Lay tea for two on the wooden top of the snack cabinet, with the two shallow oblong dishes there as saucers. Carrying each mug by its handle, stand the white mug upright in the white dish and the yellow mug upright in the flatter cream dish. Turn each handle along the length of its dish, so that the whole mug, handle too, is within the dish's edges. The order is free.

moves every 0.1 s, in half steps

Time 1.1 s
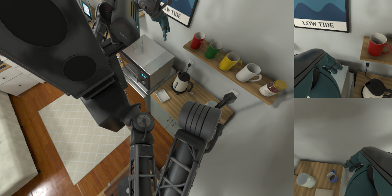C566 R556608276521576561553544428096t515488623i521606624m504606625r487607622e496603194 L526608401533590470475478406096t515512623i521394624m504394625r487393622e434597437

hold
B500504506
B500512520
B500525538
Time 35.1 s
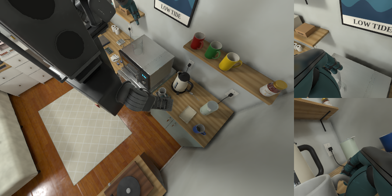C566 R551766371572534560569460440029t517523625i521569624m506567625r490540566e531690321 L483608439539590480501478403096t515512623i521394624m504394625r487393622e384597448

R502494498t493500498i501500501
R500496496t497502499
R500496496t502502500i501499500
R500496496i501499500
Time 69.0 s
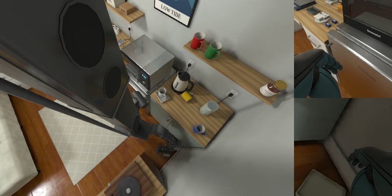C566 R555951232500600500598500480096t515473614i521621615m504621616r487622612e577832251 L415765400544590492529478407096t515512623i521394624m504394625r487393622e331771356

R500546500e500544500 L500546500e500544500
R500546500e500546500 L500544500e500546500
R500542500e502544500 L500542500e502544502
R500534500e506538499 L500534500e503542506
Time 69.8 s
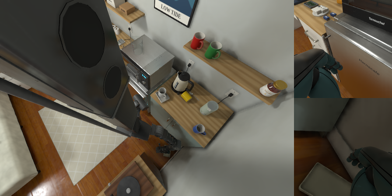C566 R555964232500600500598500480096t515473614i521621615m504621616r487622612e578845251 L415778400543590492529478407096t515512623i521394624m504394625r487393622e332785357

hold
hold
R500502500
hold
R502504500t500503502i500496503m500496503r500495504
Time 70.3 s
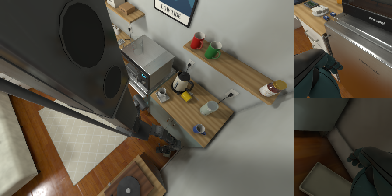C566 R555964232500600500598500480096t515473614i521621615m504621616r487622612e578846251 L415778400543590492529478407096t515512623i521394624m504394625r487393622e332785357

R510516497t500505503i500498501m500499500
R522532494t500515506i500491503m500495501
R535550491500498500500t500502501i500498501m500498501
R545562486t500507503i500495503m500497502
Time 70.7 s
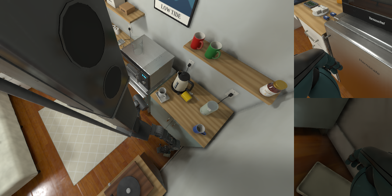C566 R560971231500600500598500481096t515482618i521615618m504617618r487617616e576848252 L415778400543590492529478407096t515512623i521394624m504394625r487393622e332785357

R545570486t501518505i499489504m500494502
R543570486t500496499i500503499m500501500
R531564491498498500500t500489496i500507498m500502500
R522554494
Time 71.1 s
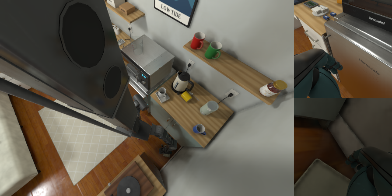C566 R567985228500600500598500482096t515480619i521616618m504617619r487617616e569855253 L415778400543590492529478407096t515512623i521394624m504394625r487393622e332785357

R512544495
R508532495
R502516498
hold
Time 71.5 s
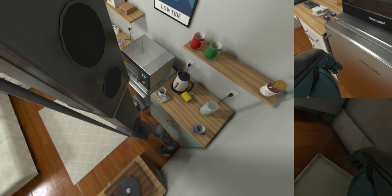C566 R569990228500600500598500483096t515477617i521617618m504617619r487617616e563860253 L415778400543590492529478407096t515512623i521394624m504394625r487393622e332785357

hold
R502502500
R500506500
R498510500
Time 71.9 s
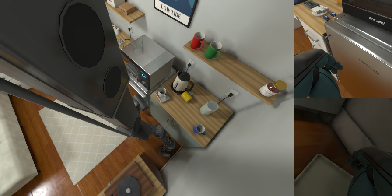C566 R569991228500600500598500482096t515477617i521617618m504617619r487617616e562860254 L415778400543590492529478407096t515512623i521394624m504394625r487393622e332785357

R498512500
R498512500
R498508500
hold
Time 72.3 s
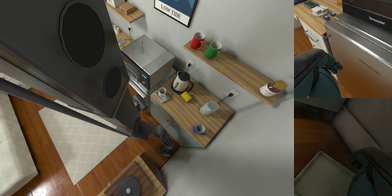C566 R568993228500600500598500483096t515477617i521617618m504617619r487617616e559862254 L415778400543590492529478407096t515512623i521394624m504394625r487393622e332785357

R500502500
hold
R500502500
R500502500
R500504500
hold
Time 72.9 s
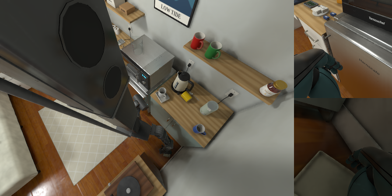C566 R569993228500600500598500483096t515477617i521617618m504617619r487617616e559862254 L415778400543590492529478407096t515512623i521394624m504394625r487393622e332785357

hold
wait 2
R500502500
R500504500
R500504500
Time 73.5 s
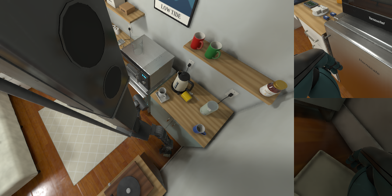C566 R568994228500600500598500483096t515477617i521617618m504617619r487617616e558863254 L415778400543590492529478407096t515512623i521394624m504394625r487393622e332785357

R500504500
R500506498
R500506498
R500504498
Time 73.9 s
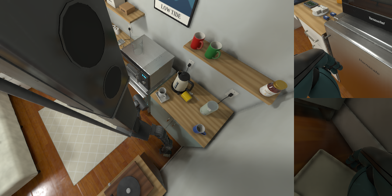C566 R569995228500600500598500483096t515477617i521617618m504617619r487617616e556864254 L415778400543590492529478407096t515512623i521394624m504394625r487393622e332785357

R500504500
R500506500
hold
R500504500
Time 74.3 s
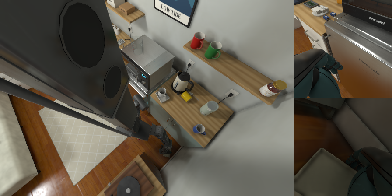C566 R569996228500600500598500483096t515477617i521617618m504617619r487617616e555864254 L415778400543590492529478407096t515512623i521394624m504394625r487393622e332785357

R498504500
R500506500
R500506500
R500506500
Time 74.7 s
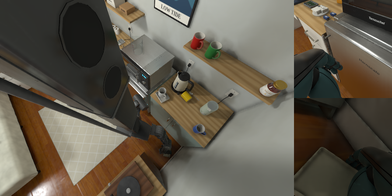C566 R569997228500600500598500483096t515477617i521617618m504617619r487617616e553865255 L415778400543590492529478407096t515512623i521394624m504394625r487393622e332785357

R500504500
R500504500i500499500
R500504500
R500500500
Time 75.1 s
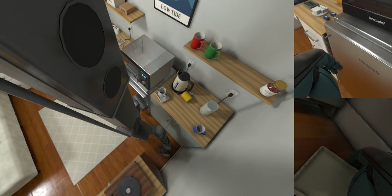C566 R569998228500600500598500483096t515477617i521616618m504617619r487617616e552866255 L415778400543590492529478407096t515512623i521394624m504394625r487393622e332785357

hold
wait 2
R498500500
hold
Rt500505503i500495503m500496503r500494503
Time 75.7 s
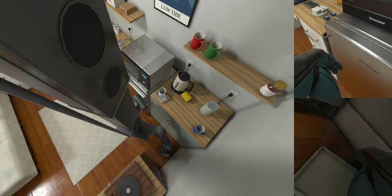C566 R569998228500600500598500483096t515477617i521616618m504617619r487617616e553866255 L415778400543590492529478407096t515512623i521394624m504394625r487393622e332785357

R500498500
R500498500i500495503m500495503r500495503
R500498500i500501500m500494503r500496503
Rt500503502i500502499m500494503r500496503
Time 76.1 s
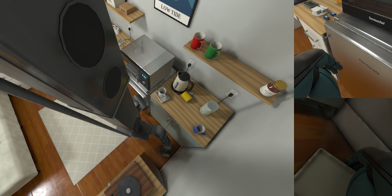C566 R569997228500600500598500483096t515481620i521612621m504614622r487611620e553865255 L415778400543590492529478407096t515512623i521394624m504394625r487393622e332785357

Rt500505503m500494503r500495502
R498502502t500506503m500493503r500493501
Rm500493502r500497500
Rt500503501m500492502r500501500
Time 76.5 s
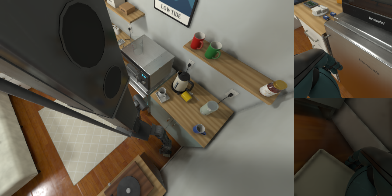C566 R569997228501600500598499483096t515484622i521614620m504612624r487607621e554865255 L415778400543590492529478407096t515512623i521394624m504394625r487393622e332785357

hold
R496502502r500501500
hold
Rt500506502i500497501m500497500r501498500
Rt500514504i500493503m500495501
